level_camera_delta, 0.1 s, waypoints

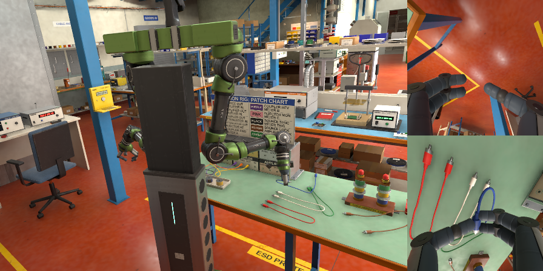R 358 731 1275, 16 96 22, 19 -25 95, 4, tips 0 -9 126, 12 13 130, -12 12 131. L -555 725 1703, -2 96 27, -100 0 -8, 27, tips 0 22 130, 12 -22 131, -12 -21 131. Base. Camera 838, -3 33 94, 100 9 0

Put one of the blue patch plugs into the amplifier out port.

R501515621493393486496t500517487i500484489m500482488 L500500500500500500501t500500500i500499499m500500500 B500500500
